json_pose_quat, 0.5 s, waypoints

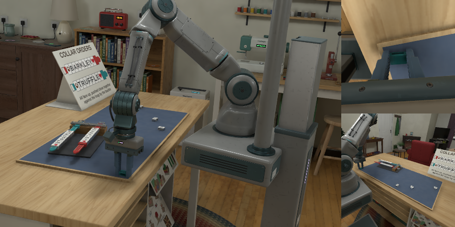R 279 372 22, 0 0 -100, 100 8 0, 27. Camera -403 1466 601, 42 -86 -28, -89 -45 6
{"arm": {"position": [0.279, 0.372, 0.022], "rotation": [0.001, 0.677, 0.736, -0.001], "gripper": 0.027}}

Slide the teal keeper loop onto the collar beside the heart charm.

{"arm": {"position": [0.331, 0.390, 0.047], "rotation": [0.004, 0.661, 0.751, -0.002], "gripper": 0.017}}
